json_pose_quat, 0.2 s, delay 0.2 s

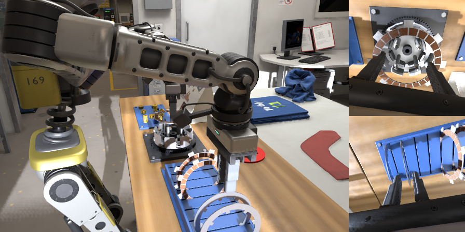R 249 -557 158, 0 1 -100, 18 98 1, 22. L 332 -114 121, 0 0 -100, 37 93 -1, 81. Base. Camera -13 -915 468, 37 85 -37, 91 -41 -2
{"right": {"position": [0.249, -0.557, 0.158], "rotation": [0.000, 0.089, 0.996, 0.006], "gripper": 0.022}, "left": {"position": [0.332, -0.114, 0.121], "rotation": [0.001, -0.187, -0.982, 0.003], "gripper": 0.081}, "base": [0.000, 0.000, 0.000]}

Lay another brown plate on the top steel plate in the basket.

{"right": {"position": [0.248, -0.557, 0.138], "rotation": [-0.002, 0.089, 0.996, 0.002]}, "left": {"position": [0.333, -0.113, 0.090], "rotation": [-0.001, -0.187, -0.982, -0.001], "gripper": 0.083}}
